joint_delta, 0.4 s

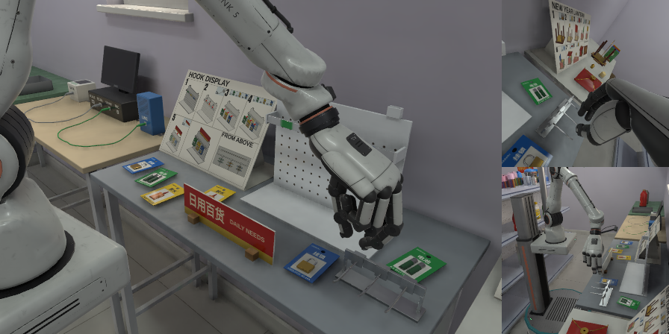R joints 33 14 121 -68 42 90, 454 -376 158, 0 0 -100, 3 -100 0, 16, tips 22 48 177, 33 86 178, 9 85 178, -14 57 94, -30 55 85. Torso joints 561. Base. Camera -104 -550 542, 73 53 -43, 59 -81 1

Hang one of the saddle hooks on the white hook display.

R451609440470558630499t500500500i500500499m500500500r500500501l501500500 B500500500
